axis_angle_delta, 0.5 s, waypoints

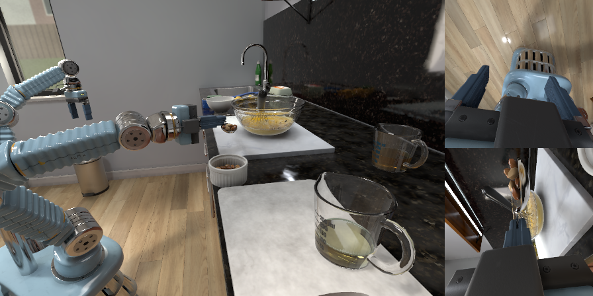R 284 -620 1021, 80 -59 -5, -11 -5 -99, 2. L 424 202 942, 0 0 -100, 0 -100 0, 94. Camera -252 -894 1179, 83 42 -37, 44 -90 -4

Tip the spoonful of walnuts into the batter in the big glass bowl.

right position: 8.7 1.2 5.1; rotation: -0.39 0.34 0.86 4.8; gripper: 0.4
left position: 0.0 0.0 0.0
